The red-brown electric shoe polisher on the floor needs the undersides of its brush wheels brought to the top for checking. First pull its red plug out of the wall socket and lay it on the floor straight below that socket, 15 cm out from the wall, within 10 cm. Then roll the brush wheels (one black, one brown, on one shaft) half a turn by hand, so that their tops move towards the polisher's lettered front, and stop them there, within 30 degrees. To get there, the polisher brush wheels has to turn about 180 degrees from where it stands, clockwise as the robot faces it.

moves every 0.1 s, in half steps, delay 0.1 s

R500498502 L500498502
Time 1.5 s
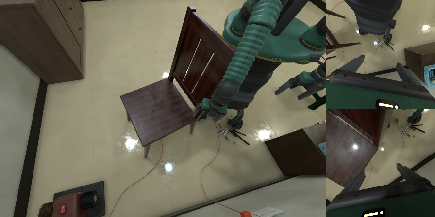C562 R567670329500600500598500478110e590550382 L676646352500600500598500478110e700517395

B501500505
B504502518
L498496502 B507504534
B511506549
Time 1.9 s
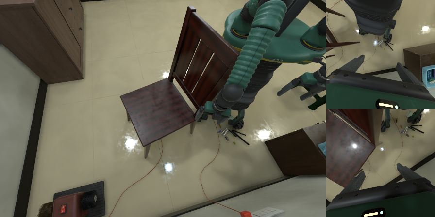C562 R574671321500600500599500484110e595550376 L682646350500600500599500484110e704517395

B514508559
B516510563
B517511563
B516510557
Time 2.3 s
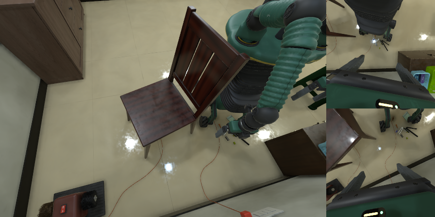C562 R602671298500600500600500503110e612550356 L702646347500600500600500503110e716517395

B513508546
B508505532
B504502516
R496496503 B507499512
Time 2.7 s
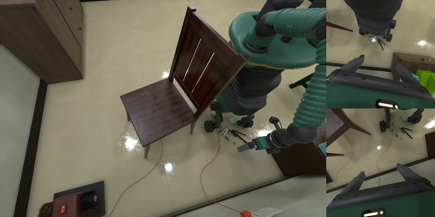C562 R621670287499600500599501513110e624550346 L715647347499600500599501513110e723517396

B517495524
B528493540
B534493548
B533493546
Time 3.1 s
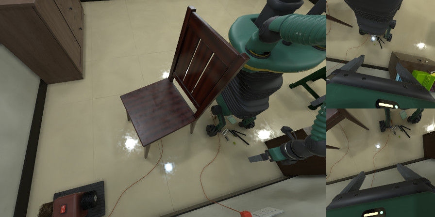C562 R635671270500600500597500524110e633550329 L723646340500600500597500524110e726517390

B525495534
B512498517
hold
hold
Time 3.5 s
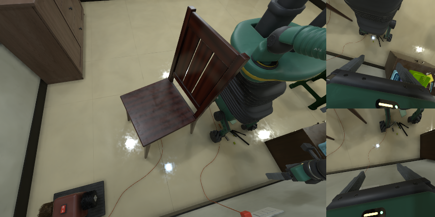C562 R646671261500600500595500530110e640550320 L728647336500600500595500530110e728517386

hold
hold
hold
hold
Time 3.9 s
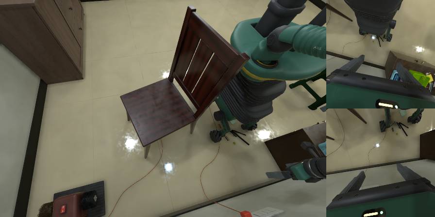C562 R646671262500600500595500530110e639550320 L728646336500600500595500530110e728517386

hold
R502500501 L502502501
R502514501e501518498 L502514501e500518497
R500530503e500536500 L500530503e500534500
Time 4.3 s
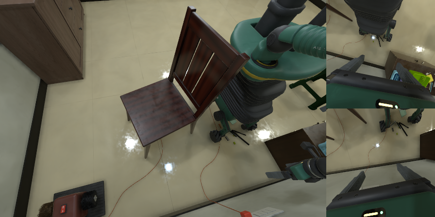C562 R646672262500600500595500530110e639551320 L728648336500600500595500530110e728519386

R499542502e500548497 L500542503e500546497
R500546500e501550496 L500548500e501546493
R502546501e501548496 L500546500e501546493
R502536501e500542500 L500536503e500542500
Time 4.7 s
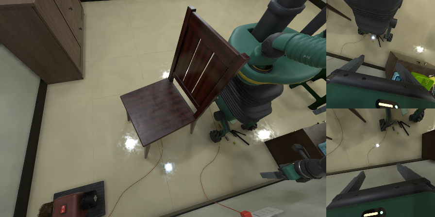C562 R646683262500600500595500530110e639561319 L728658336500600500595500530110e728528385

R500518503e500528503 L500520503e501532508
hold
hold
hold
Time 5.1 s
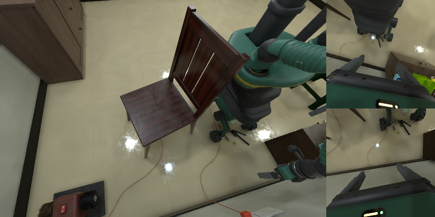C562 R646685262500600500595500530110e639565320 L728661337500600500595500530110e728532386

hold
hold
R498498499
R491502493496502502500
R476510478489504504500
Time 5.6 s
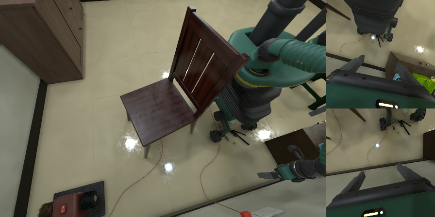C562 R645686261500600500595500530110e639565320 L728661337500600500595500530110e728532386

R459520462481506505500
R444526445474508507500e482520488
R432530435467508507500
R421530426461508507500
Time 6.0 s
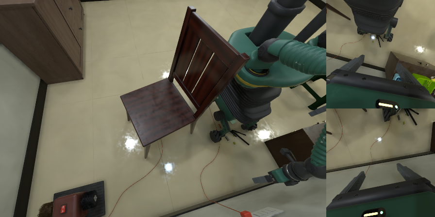C562 R636691252495599485597508524110e636569318 L728661337500600500595500530110e728532386

R413526423457508506500
R414520421451506504500
R418512427448504502500
R429506435448500497500e460538489
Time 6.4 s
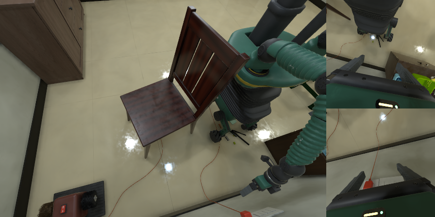C562 R618697235491589455597518515110e630576314 L728661336500600500595500530110e728532386

R442498448449496493500e465540490
R459492462450492488500e466542491
R472486478454490487500e467540494
R483482492458488482500e470538496
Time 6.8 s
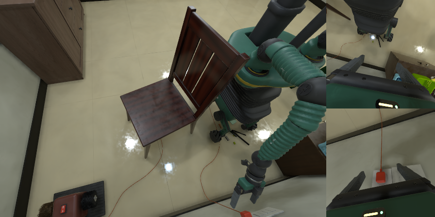C562 R606697225497568427598517512110e622584313 L728661336500600500595500530110e728532386

R495480503462486480500e468538498
R501480511469486481500e471538498
R505480517474488482500e474532500
R508480519480490484500e479524501
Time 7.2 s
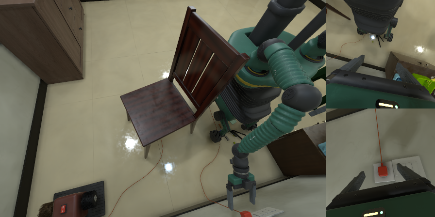C562 R605694225513548413598507518110e616591312 L728661336500600500595500530110e728532386

R506484518484492488500e483518502
R504488514490494490500e489514501
hold
R503496502498498499500
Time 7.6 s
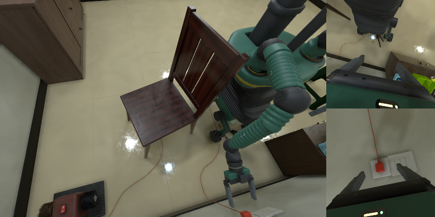C562 R606691228521538410597500523110e614594313 L728661337500600500595500530110e728532386

hold
hold
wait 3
R502492501
hold
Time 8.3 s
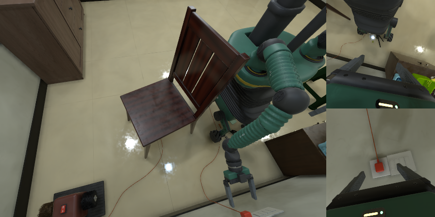C562 R606692228522538410597500524110e613594313 L728661336500600500595500530110e728532386

hold
hold
R501502486500500500460
R502510466500500500460
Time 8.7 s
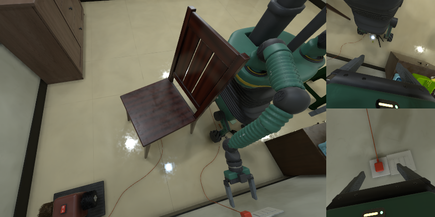C562 R606691228522538410597500524110e614594313 L728661337500600500595500530110e728532386

R502514456499500502460
R502512456499500502465
R503508464
R505502471
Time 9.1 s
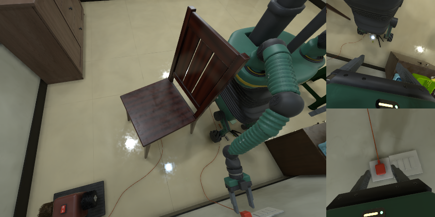C562 R607695219522537410597500524058e614601312 L728661336500600500595500530110e728532386

R507498475
R506496479
R504496488
hold
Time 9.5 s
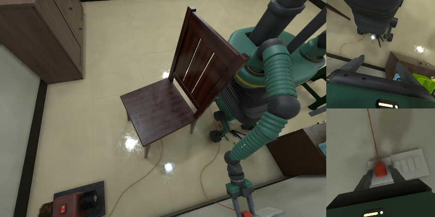C562 R608695214522538410597500524058e615604312 L728661337500600500595500530110e728532386

hold
R501496498500500500460
R501496498500500500460
R501496498500500500460
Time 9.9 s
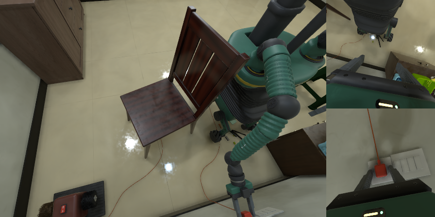C562 R608695214522538410597500524043e615604312 L728661337500600500595500530110e728532386

R500496497500502500463
R500496497
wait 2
R497496510
R493496522
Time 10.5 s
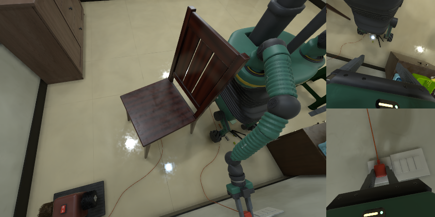C562 R608695214522538410597500524035e615603312 L728661337500600500595500530110e728532386

R490496535500500500500
R488496547
R486496553
R488498544506504499500
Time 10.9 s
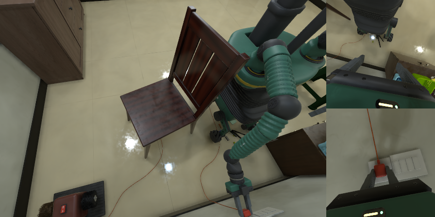C562 R607695219522537410597500524035e614600312 L728661336500600500595500530110e728532386

R491506531511508499500
R493514528518514497500
R493518525524520496500
R494520523528522497500
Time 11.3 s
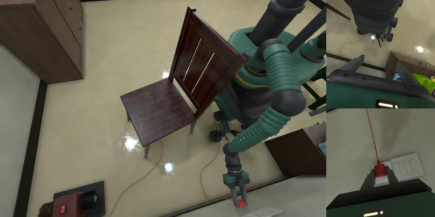C562 R605698226516546413599496516035e615595312 L728661337500600500595500530110e728532386

R494522521531522497500
R495522522531522497500
R494520523529524495500
R494518523529524495500
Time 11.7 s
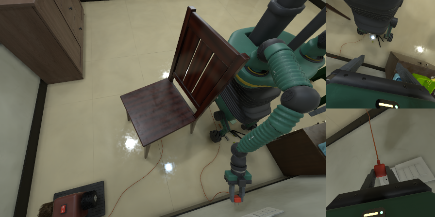C562 R603703230504564423600492498035e620589312 L728661336500600500595500530110e728532386

R494520523529522495500
R494520523529522495500
R494520526529524495500
R494518526531524497500
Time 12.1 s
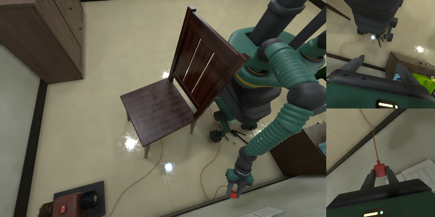C562 R602709235494579439597491479035e620586312 L728661336500600500595500530110e728532386

R496518525531522497500
R496518525529522495500
R496518527529522495500
R499518527529522495500
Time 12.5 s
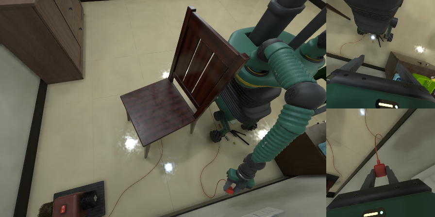C562 R601714240488591460592494460035e617588313 L728661336500600500595500530110e728532386

R497514523525520497500
R498510519520516498500
R501504511510508497500
hold
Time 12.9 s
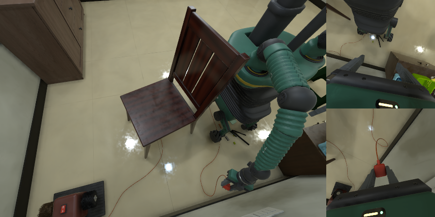C562 R600717245486596477586500448035e616593312 L728661336500600500595500530110e728532386

R499494502500500500500
R499494502
hold
hold
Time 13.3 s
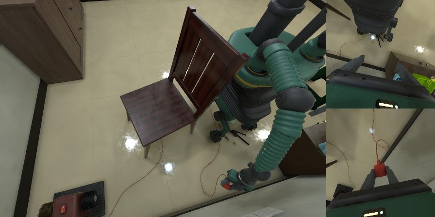C562 R600717245487597478585500448035e616593312 L728661336500600500595500530110e728532386

hold
R502502501 L502502501
R502508501e497516500 L502510501e500514497
R502514501e497522500 L502518501e500522500
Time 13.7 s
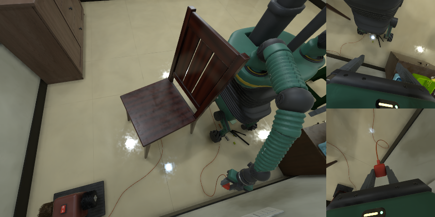C562 R600719245487597478585500448035e616594312 L728662336500600500595500530110e728533386

R499520502e497528500 L500522503e499528502
R499526502e500534500 L500528503e500532500
R500534503e500540500 L500534503e501540498
R502538501e500546500 L502540501e500544497
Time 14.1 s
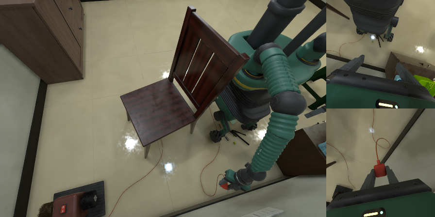C562 R600725245487597478585500448035e616601312 L728669337500600500595500530110e728540386

R502542501e500550500 L502546501e499546494
R502550501e501556498 L502552501e499548489
R500546500e501552498 L502548501e500546490
R500538500e500546500 L500540500e501542496
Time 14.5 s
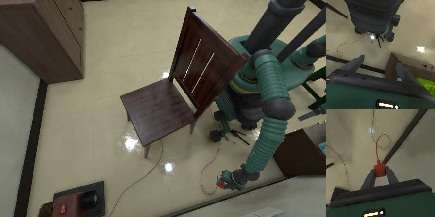C562 R600736245487597478585500448035e616612312 L728680336500600500595500530110e728550385

R500534503e500542500 L499536502e500540500
R500536503e500542500 L500536503e500542500
R502538501e500544500 L502538501e500542500
R502538501e500546500 L502540501e500544497
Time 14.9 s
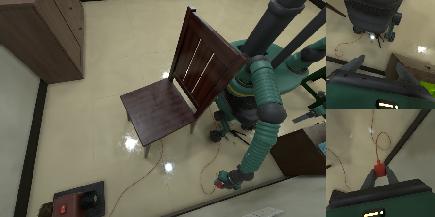C562 R600745245487597478585500448035e616621312 L728689336500600500595500530110e728559385

R502538501e500546500 L502542501e500544497
R499536502e500544500 L500540503e500544500
R499538502e500546500 L500540503e500544500
R502540501e500548500 L502542501e500544497
